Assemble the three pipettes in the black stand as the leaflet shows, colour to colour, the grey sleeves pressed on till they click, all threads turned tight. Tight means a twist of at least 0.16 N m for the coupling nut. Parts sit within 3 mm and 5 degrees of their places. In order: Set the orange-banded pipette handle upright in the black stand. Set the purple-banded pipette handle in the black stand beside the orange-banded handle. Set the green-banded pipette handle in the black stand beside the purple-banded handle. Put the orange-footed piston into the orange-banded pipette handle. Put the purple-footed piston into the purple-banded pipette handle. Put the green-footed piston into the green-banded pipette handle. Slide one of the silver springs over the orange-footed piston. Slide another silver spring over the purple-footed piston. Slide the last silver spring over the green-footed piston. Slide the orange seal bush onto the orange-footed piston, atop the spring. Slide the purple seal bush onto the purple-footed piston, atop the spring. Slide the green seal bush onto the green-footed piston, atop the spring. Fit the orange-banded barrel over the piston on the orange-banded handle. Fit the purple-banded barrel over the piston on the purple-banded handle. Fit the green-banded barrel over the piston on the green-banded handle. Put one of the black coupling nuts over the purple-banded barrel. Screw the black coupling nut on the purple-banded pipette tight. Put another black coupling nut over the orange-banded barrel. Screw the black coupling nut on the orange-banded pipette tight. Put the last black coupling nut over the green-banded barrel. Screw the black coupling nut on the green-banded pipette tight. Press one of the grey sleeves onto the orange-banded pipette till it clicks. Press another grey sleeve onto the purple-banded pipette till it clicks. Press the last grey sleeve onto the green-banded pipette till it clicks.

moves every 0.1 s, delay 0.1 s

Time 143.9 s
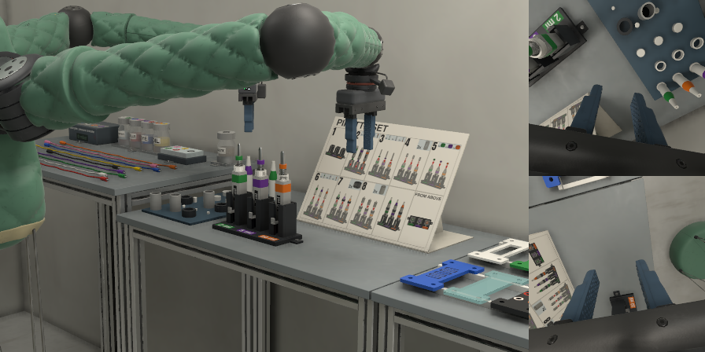C512 R553582708500600500430500429046e512517587 L491592831500600500506500600036e366522856

L507524549501502499500e509521499
L507524550500502499500e511522498
L507524549500502500500e514524496
L507523548501502500500e518523494
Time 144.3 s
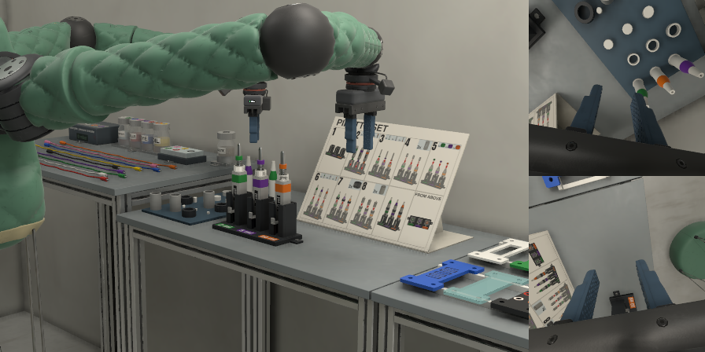C512 R553582709500600500430500429046e512517587 L494604855500600499510501600036e367531857

L507522545e518522493
L506519541501501499500e519519492
L504513530500501499500
L502509519
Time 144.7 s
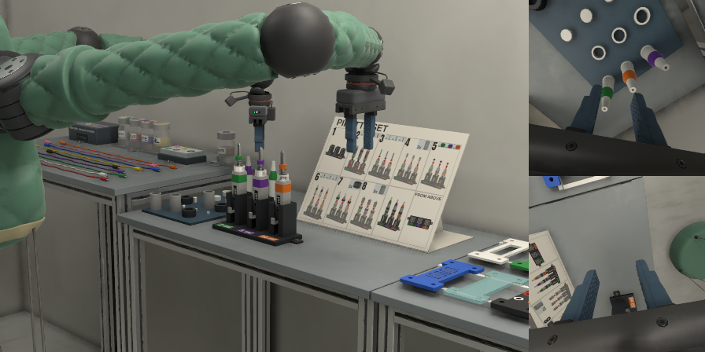C512 R553583708500600500430500429046e512517587 L497612872500600500511500599036e371537856

L500502508
hold
hold
hold
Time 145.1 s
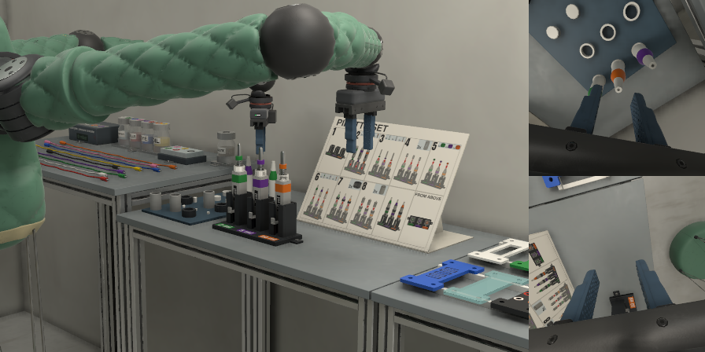C512 R553582708500600500430500429046e512517587 L497613874500600500512500599036e372538856

L499503501
L499510502
L499520502
L499527501
